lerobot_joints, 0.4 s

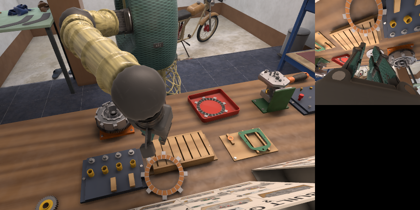R joints 110 21 63 41 -43 -109 -121, 925 -218 132, -39 22 -90, -62 -78 7, 22. Torso joints 457. Base. Camera 1266 -307 529, -73 19 -65, 29 96 -4
{"j1.pos": 109.9, "j2.pos": 20.6, "j3.pos": 63.1, "j4.pos": 41.1, "j5.pos": -43.2, "j6.pos": -109.5, "j7.pos": -120.5, "grip.pos": 20, "t1.pos": 456.7, "forward.pos": 0.0, "left.pos": 0.0, "turn_left.pos": 0.0}

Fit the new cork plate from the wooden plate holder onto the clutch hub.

{"j1.pos": 111.1, "j2.pos": 22.7, "j3.pos": 62.7, "j4.pos": 51.3, "j5.pos": -50.8, "j6.pos": -101.7, "j7.pos": -137.1, "grip.pos": 20, "t1.pos": 456.2, "forward.pos": 0.0, "left.pos": 0.0, "turn_left.pos": 0.0}
